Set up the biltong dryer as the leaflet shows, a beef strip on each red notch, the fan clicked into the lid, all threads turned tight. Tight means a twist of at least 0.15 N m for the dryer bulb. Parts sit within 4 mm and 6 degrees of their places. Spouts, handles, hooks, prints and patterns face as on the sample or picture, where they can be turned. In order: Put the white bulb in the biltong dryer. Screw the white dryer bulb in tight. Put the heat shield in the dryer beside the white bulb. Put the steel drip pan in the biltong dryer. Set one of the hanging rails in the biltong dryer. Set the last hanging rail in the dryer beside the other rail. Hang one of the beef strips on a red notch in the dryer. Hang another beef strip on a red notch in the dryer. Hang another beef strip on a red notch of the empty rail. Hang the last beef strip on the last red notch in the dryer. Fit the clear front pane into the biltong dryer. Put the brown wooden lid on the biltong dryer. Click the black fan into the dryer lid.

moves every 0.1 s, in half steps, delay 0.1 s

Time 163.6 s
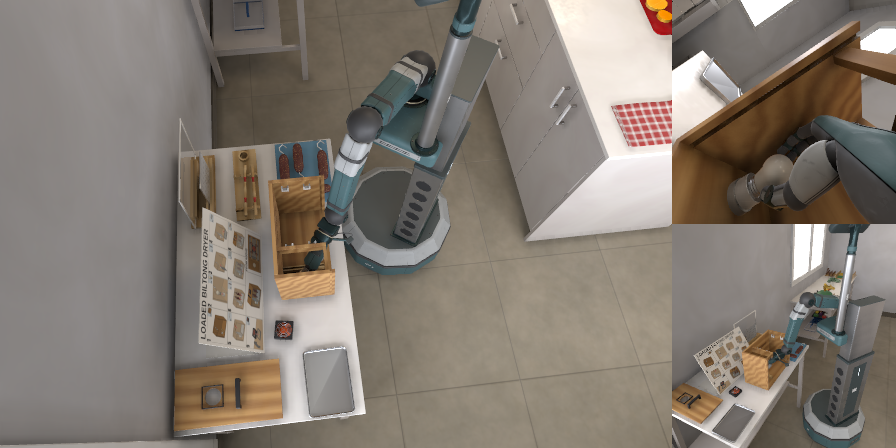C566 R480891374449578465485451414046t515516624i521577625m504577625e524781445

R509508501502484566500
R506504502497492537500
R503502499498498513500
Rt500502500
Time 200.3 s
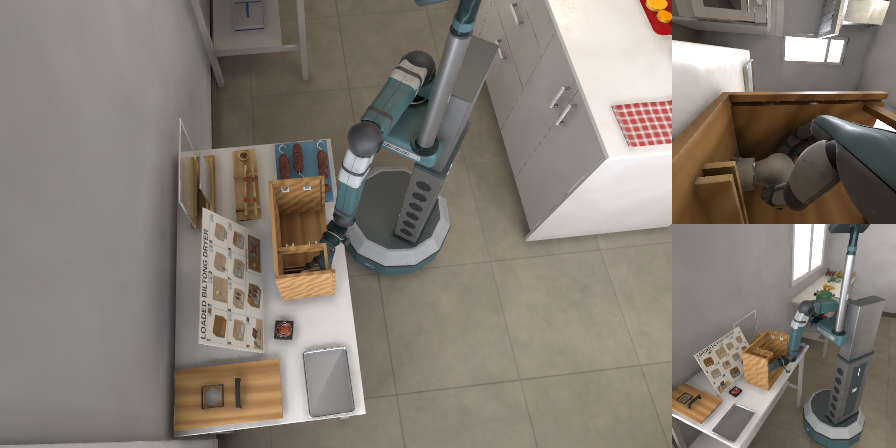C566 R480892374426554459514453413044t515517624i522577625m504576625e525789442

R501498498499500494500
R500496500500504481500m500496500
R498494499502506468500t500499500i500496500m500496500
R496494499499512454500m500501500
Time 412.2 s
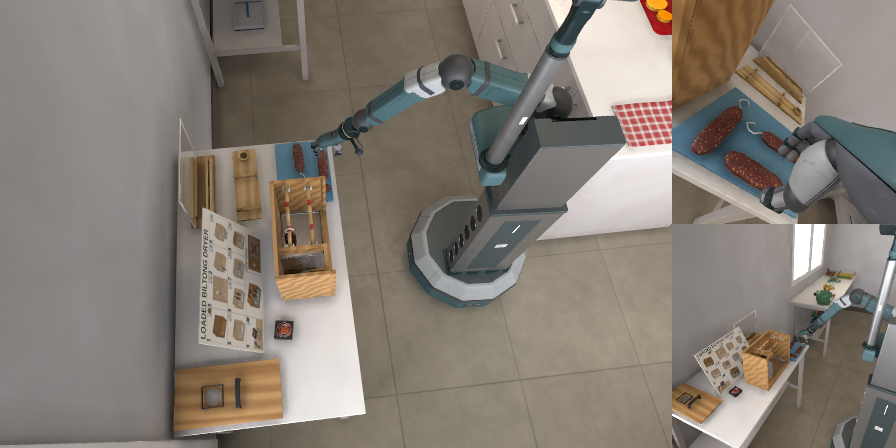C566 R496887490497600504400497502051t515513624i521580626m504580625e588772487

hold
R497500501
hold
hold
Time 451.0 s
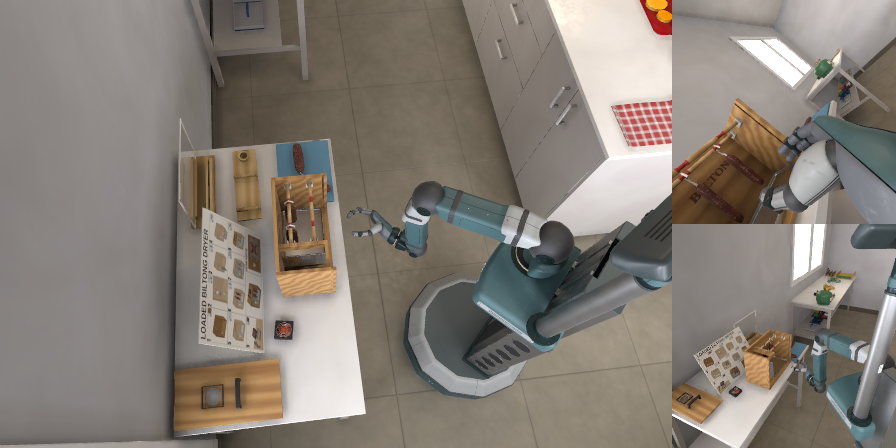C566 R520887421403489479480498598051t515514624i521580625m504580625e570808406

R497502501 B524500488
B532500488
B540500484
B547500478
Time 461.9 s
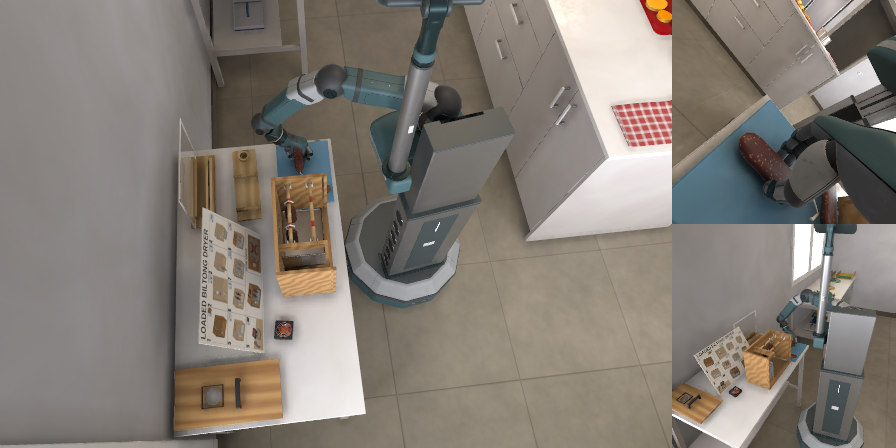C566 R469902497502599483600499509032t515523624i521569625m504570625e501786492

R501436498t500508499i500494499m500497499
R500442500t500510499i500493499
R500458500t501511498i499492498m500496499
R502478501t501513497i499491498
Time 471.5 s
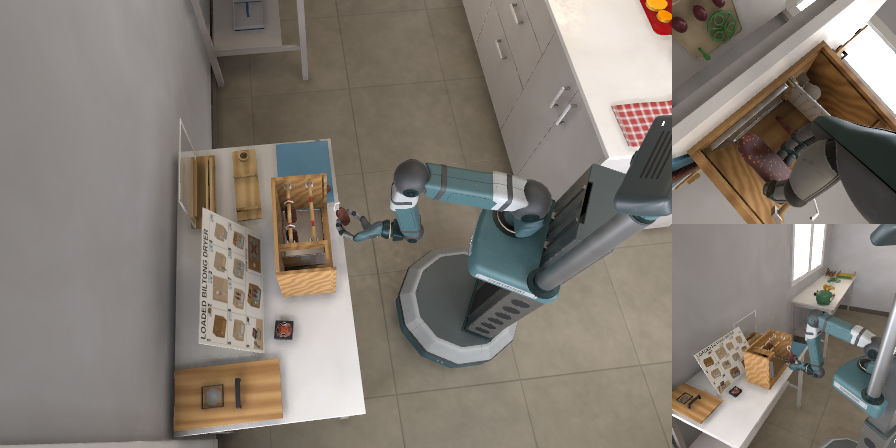C566 R512882424427496568432516428032t515522625i521568625m505569625e555786409

R493518514520502506500
R497508508t501511498i500493499m500497499
R498502503502500501500t501509498i500494499
hold
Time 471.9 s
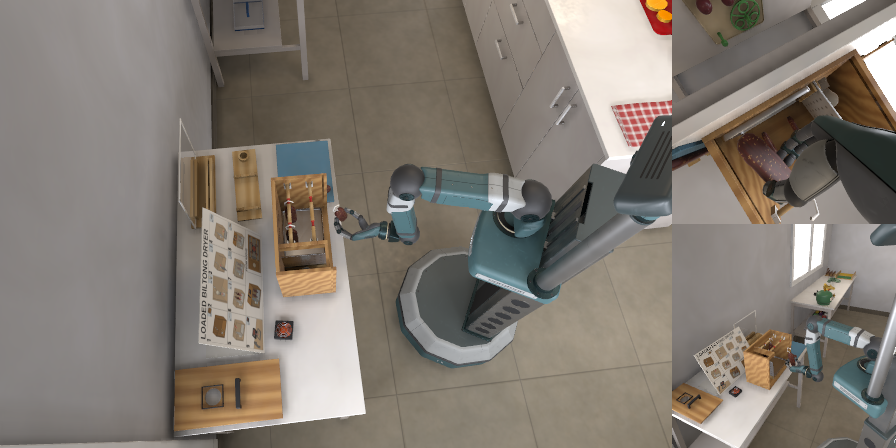C566 R511886427428484568430523432032t515522625i521569626m505569625e554795412

Rt500509498
R496500499
R475498498
R449496497499498502500
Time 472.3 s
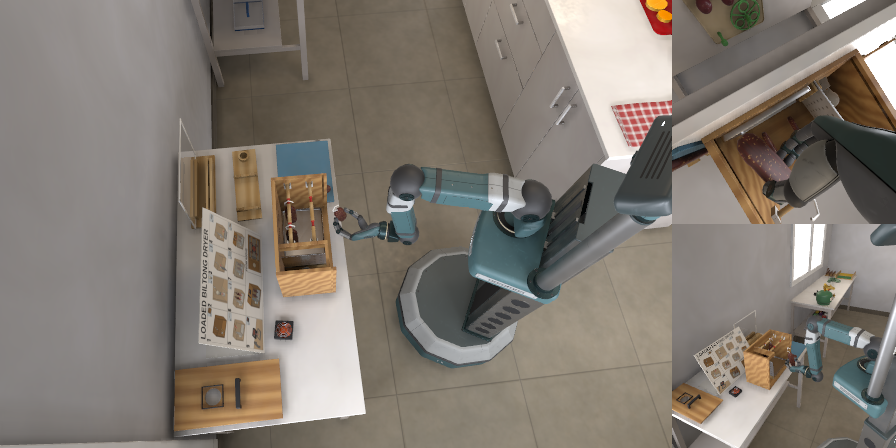C566 R510886426428484568431523432032t516522624i521569626m505569625e554796412

R430498494
R425500494498496499500t500511498i499493498
R440498494t501513498i499492498m500496499
R458498494
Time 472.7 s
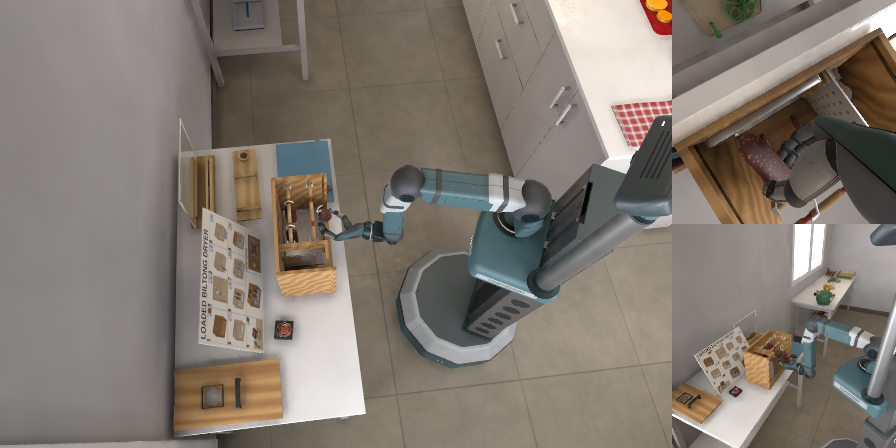C566 R495886426427484567432522430032t515522624i521569625m505569625e554795410

R479498496
Rt501513497
hold
R501500498
hold
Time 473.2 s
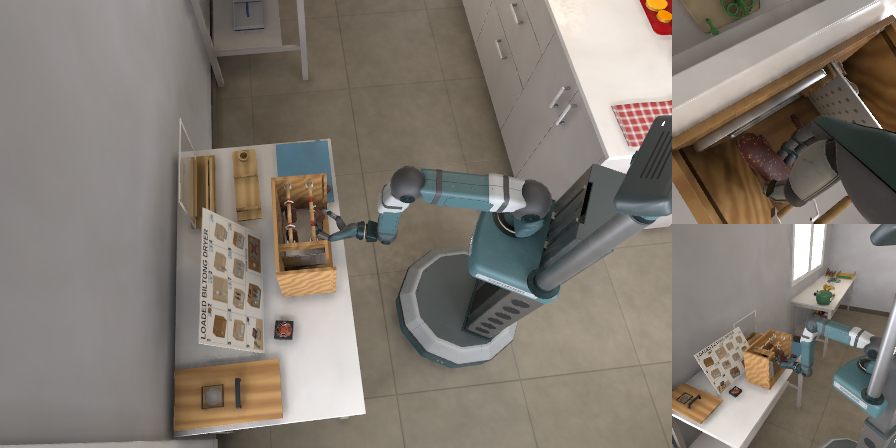C566 R491885425427485566432522430031t516522624i521569625m505569625e554794409

hold
R487504487503496499500
R476504475503494499500
R477490473
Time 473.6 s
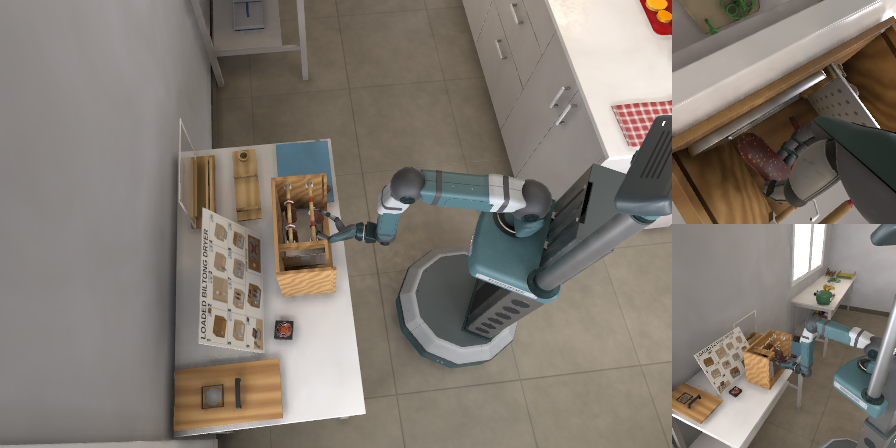C566 R488886422425484564434523429031t516522624i521569625m505569625e553795408

R483472479500496500500
R487458484500496500500
R492454490
R503464502500500500500
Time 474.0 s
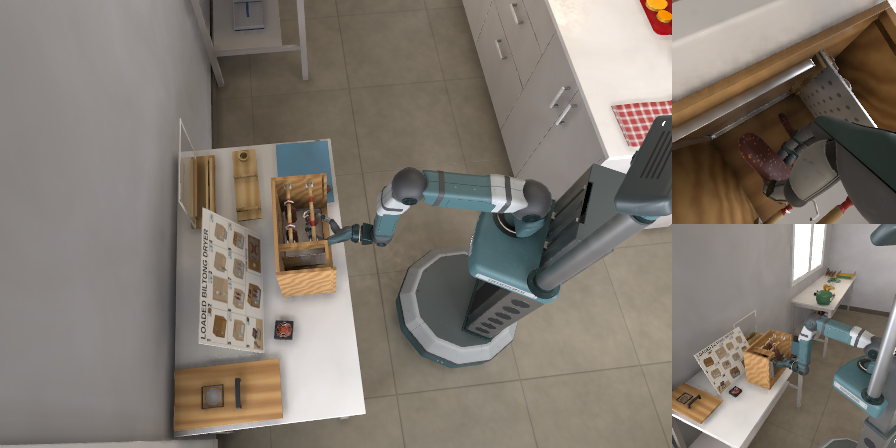C566 R486878419424484563436523427031t516522624i521569625m505569625e554788406

R511478512499502502500
R512494515491502506500
R508508510485502512500
R504518505487500513500
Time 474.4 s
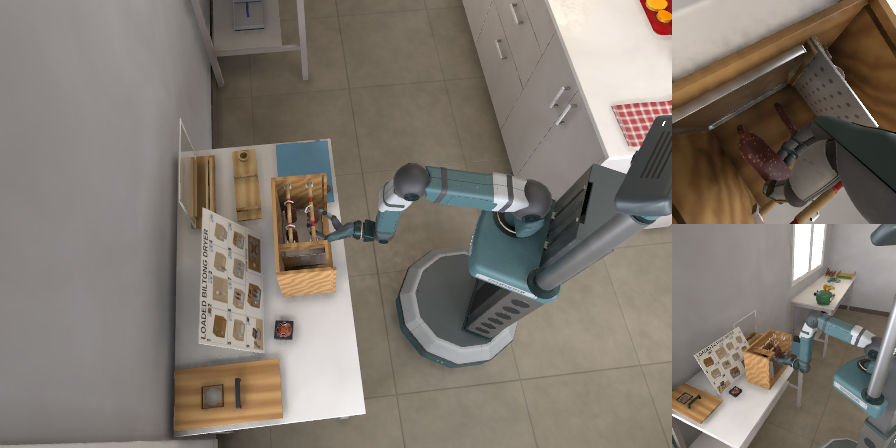C566 R487876421425485564434518427031t516522624i521569625m505569625e554786407

R502518501491500511500
R500510500
R500504500499500502500
hold
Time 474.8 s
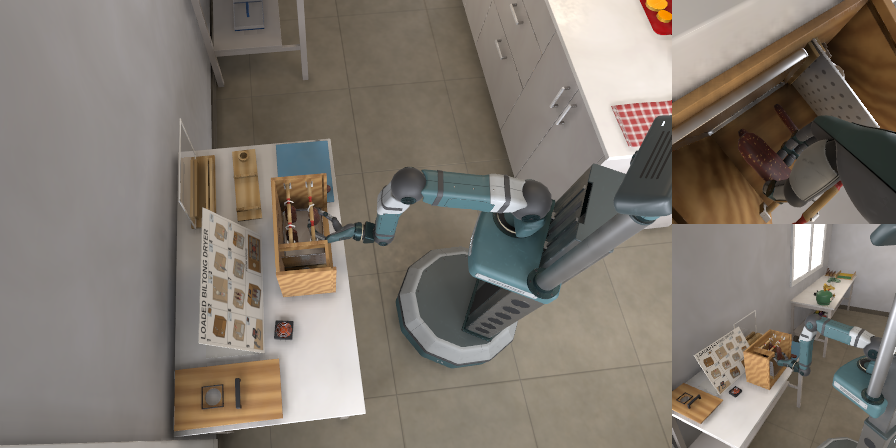C566 R488879421426484565433510426031t516522624i521569625m505569625e554792407

hold
Rt500509498i500493498m500497499
Rt500503500i500498500m500499500
Rt500499500i500501500m500501500
Rt500497500i500503500m500503500
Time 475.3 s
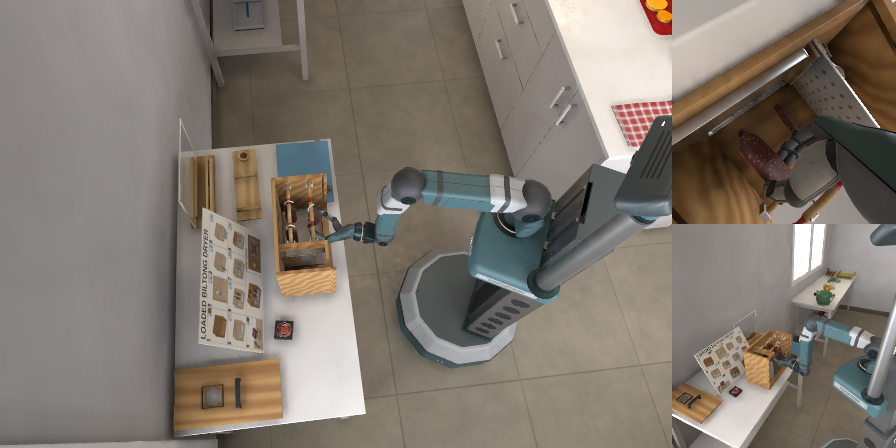C566 R488879421426484565433510426033t516521625i521569626m505570625e553792407

Rt500496500i500505500m500505500
Rt500493500i500509500m500508500
Rt500496500i500507500m500506500
Ri500504500
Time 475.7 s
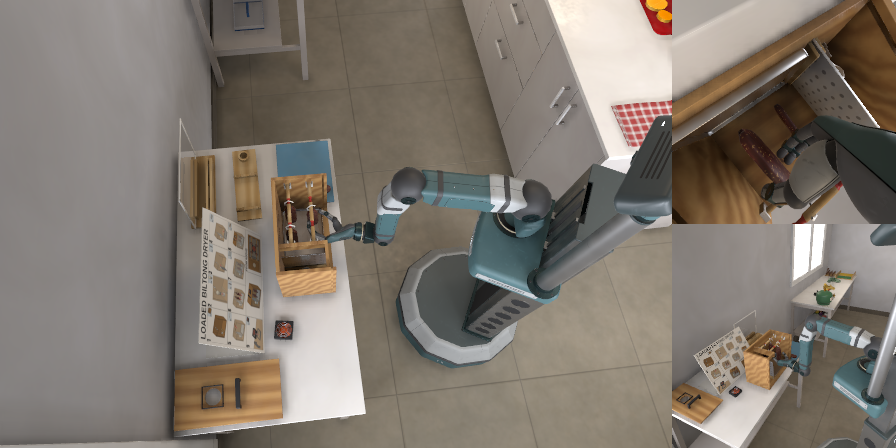C566 R488879421426484565433510426045t516516625i521576626m505576625e554792407

Rm499501500
Ri500499500
Rt500501500
hold
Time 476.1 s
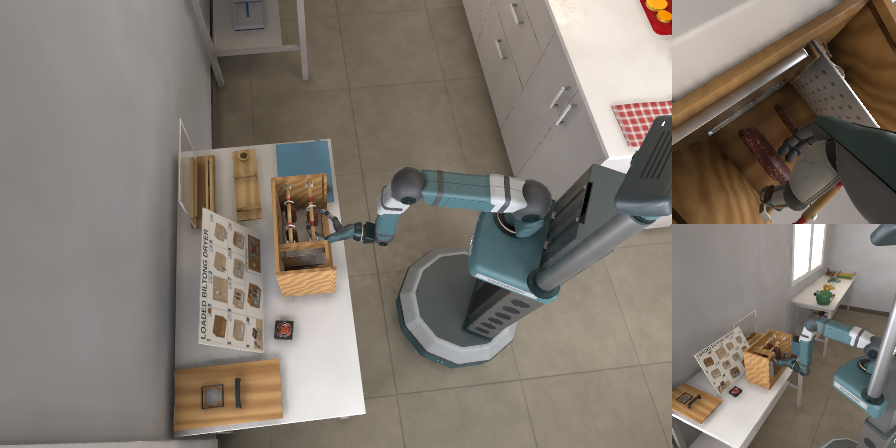C566 R488879421426484565433510426048t515515625i521578626m504578625e554792407

hold
hold
hold
R519502489500498500500
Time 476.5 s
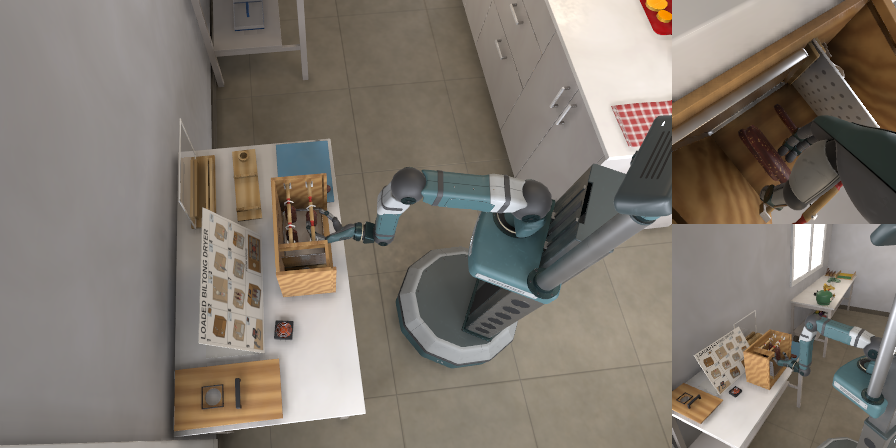C566 R488879421426484565433510426047t516516625i521578626m504578625e553792407

R542504480499496502500
R567504482494496501500
R579504490487498501500
R557500497463498502500
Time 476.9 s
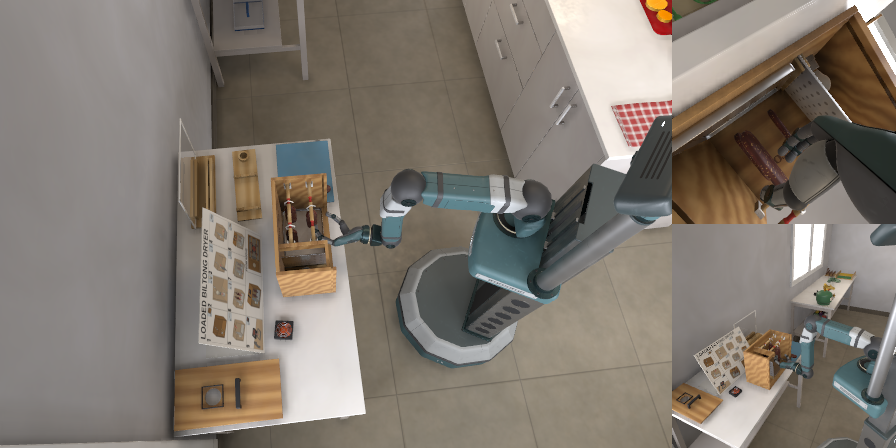C566 R496880418425485564434508425047t516516625i521578626m504578625e553792406

R527500503436498506500
R506498506422498506500
R498498506419498507500
R497498508418500508500
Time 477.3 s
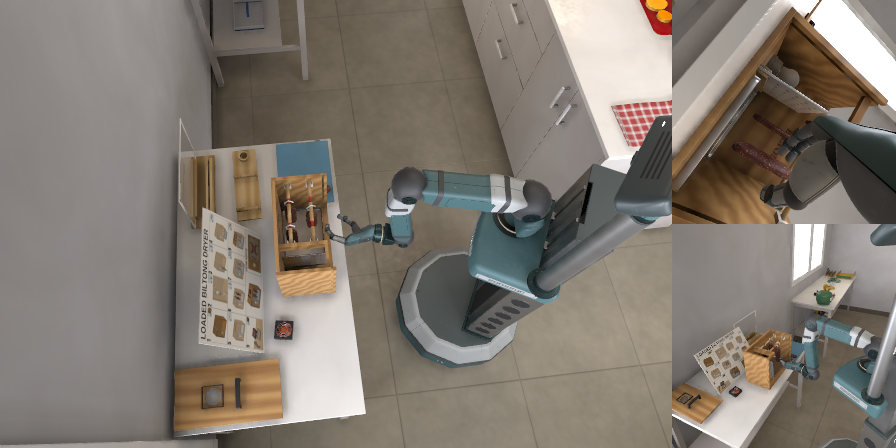C566 R504881418424514563436470429047t516516625i521578626m504578625e554789408

R497500508418500508500
R496500509417500510500
R496502509417500510500
R498504511419500511500
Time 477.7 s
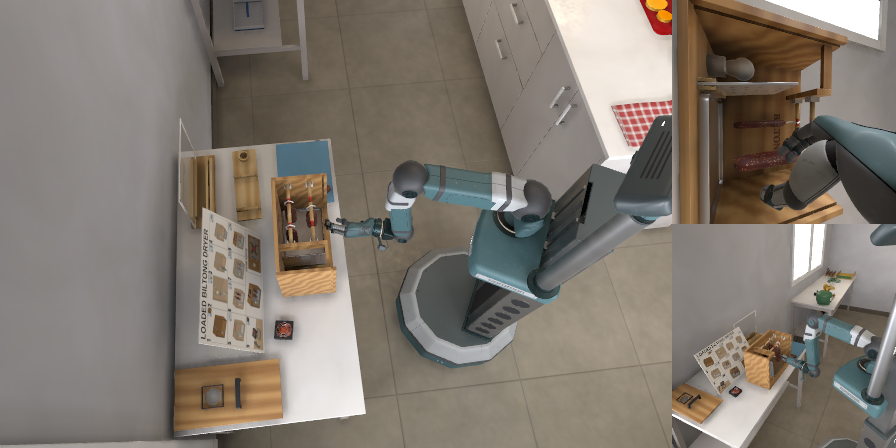C566 R503882419422540548439435455047t516516625i521578626m504578625e554788410

R498504511417500513500
R498504511419500514500
R498504511419500514500
R498506511418500515500
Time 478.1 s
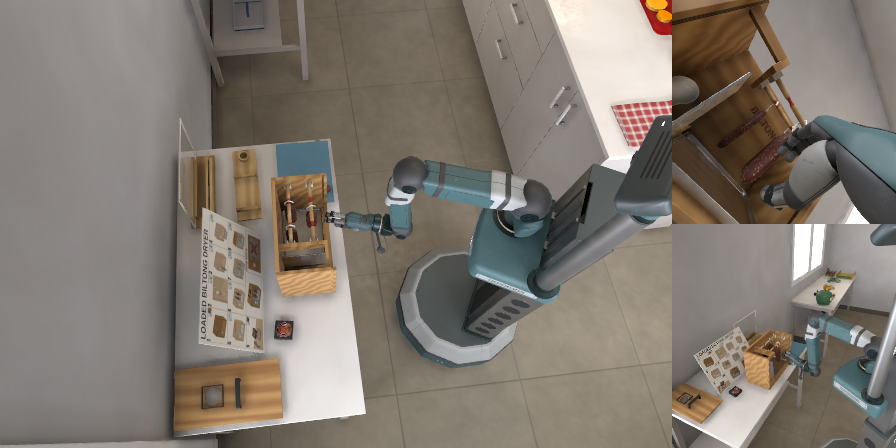C566 R502883420417554515446416508047t516516625i521578626m504578625e555790415

R498508511418500515500
R497510512420500516500
R500510512420498516500
R498510511419498518500
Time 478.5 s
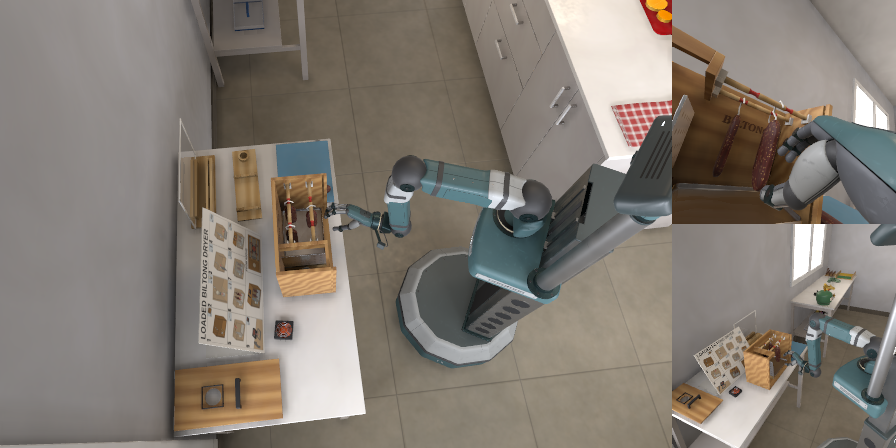C566 R501885421412544484455430556047t516516625i521578626m504578625e555796418

R498512511419496518500
R499512509421496518500
R499512509424496517500
R497512508434496514500
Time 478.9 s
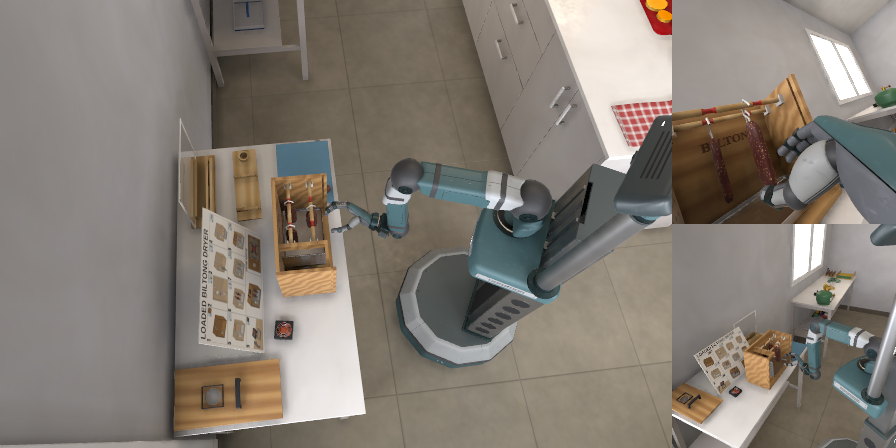C566 R501886422409519464460463584047t516516625i521578626m504578625e555801419

R498510506446496512500
R501506503463498509500
R501504503478498505500
R499502502489500502500
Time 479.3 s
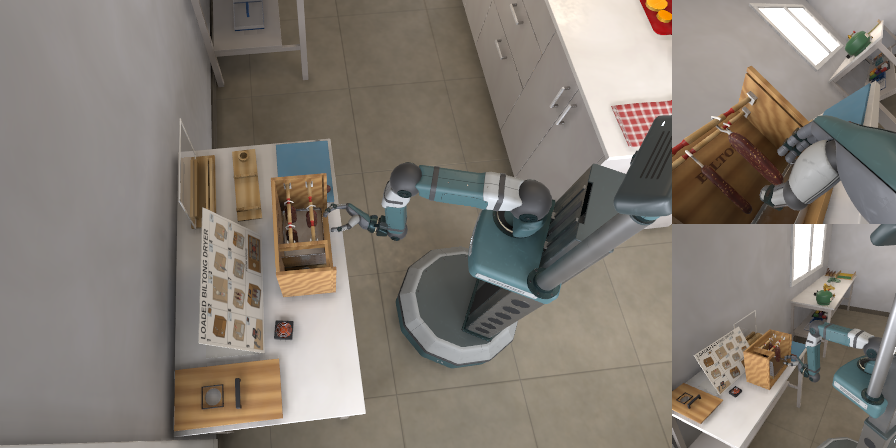C566 R500887422409495459459495591047t516516625i521578626m504578625e555806419

hold
hold
hold
R504494486499498497500t500505500i500494500m500495500
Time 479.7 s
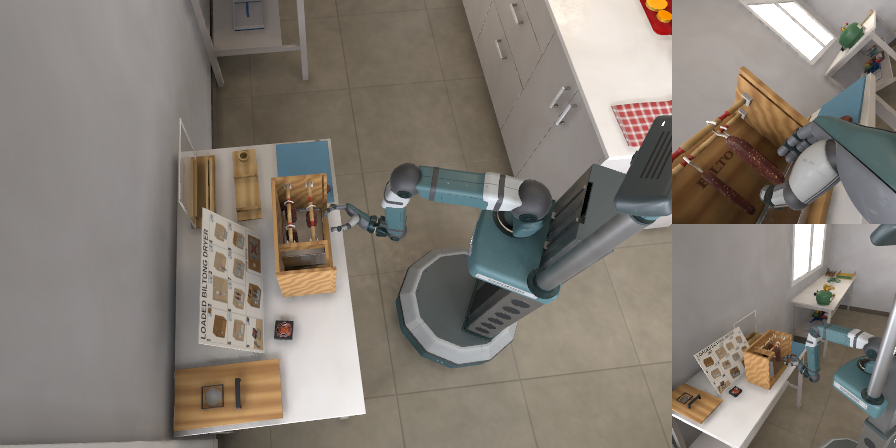C566 R500887423409492459459499591047t516516625i521578626m504578625e555806419

R509488468501494496500
R515478445501490491500m500495500
R517472427502486489500m500499500
R521466413503482488500t500507499i500495499m500498500
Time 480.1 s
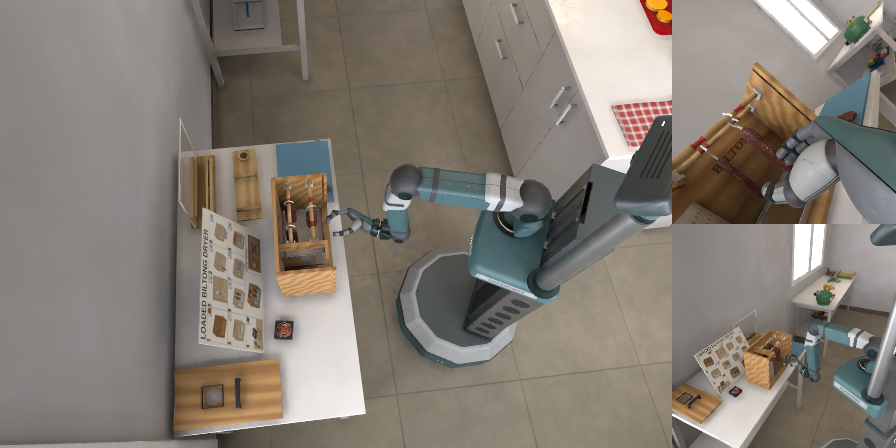C566 R503883412412497452452501588037t516521625i521572626m504573625e554799413

R524464406502480487500t500502500i500498500m500499500
R520466412502480489500t500506499i500495499m500497499
R515472426503484492500t499498500i500502500m500499500
R511482447502488494500
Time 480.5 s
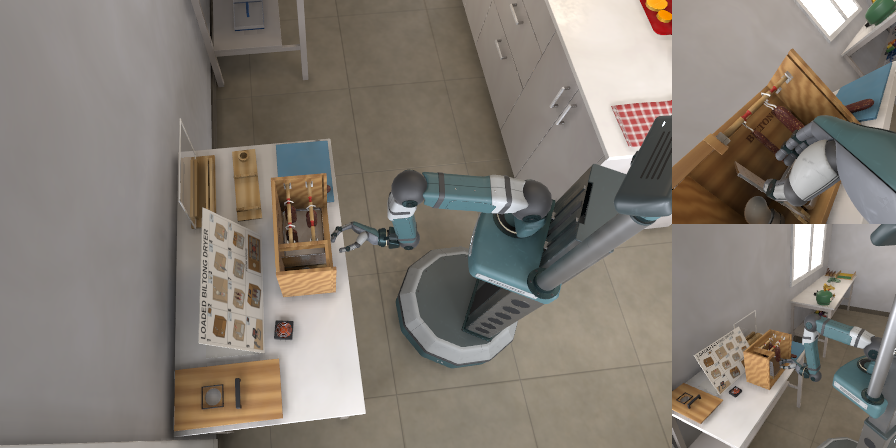C566 R508877394419506441441504581029t516525624i521568625m504571625e554788402

R508488467501492496500
R505494482
hold
hold
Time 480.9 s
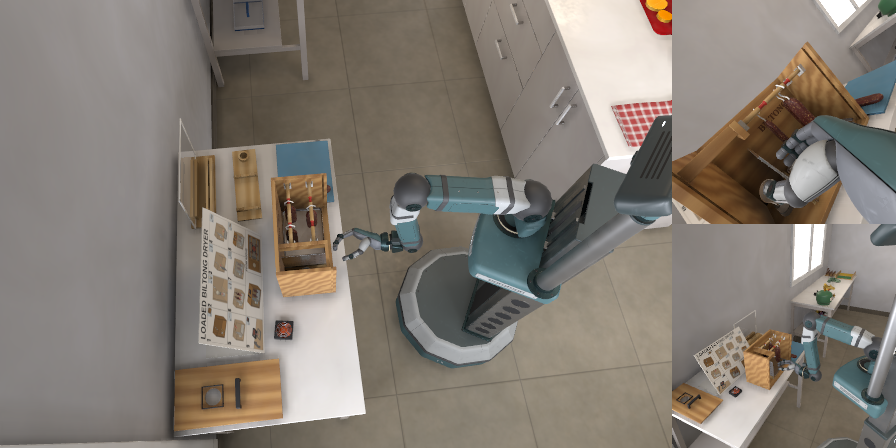C566 R509875390422507438439505579033t515523624i521571625m504571625e554786399

hold
R484500499
R466500497
R460500495
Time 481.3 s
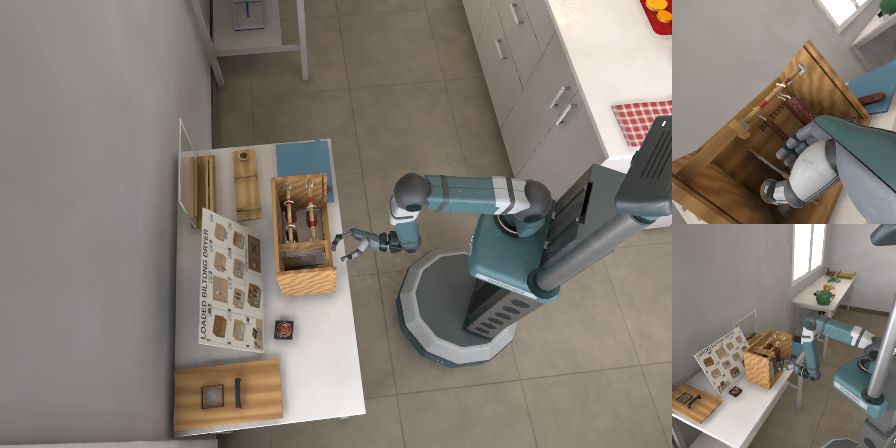C566 R506875389422507438438505579033t515522624i521571625m504571625e554785399

R462500496498500499500
R466500497
R471500497500500500500
R472500498
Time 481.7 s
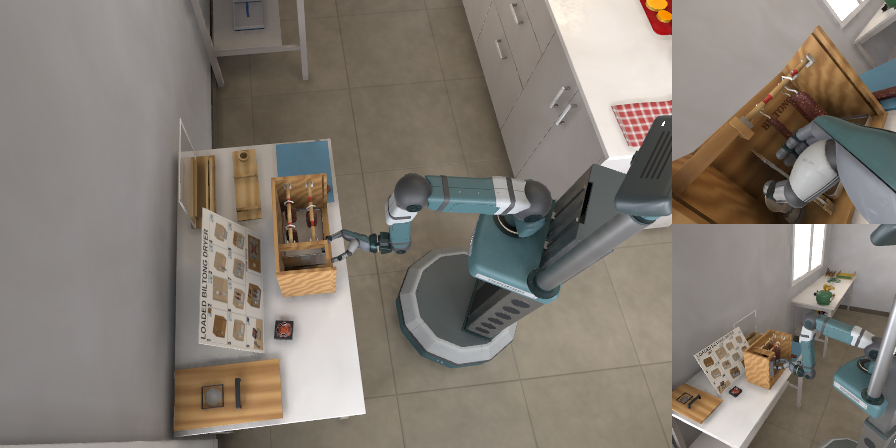C566 R498875388422507438438506578033t515522624i521571625m504571625e554785398

R477500499
R488498500
hold
hold
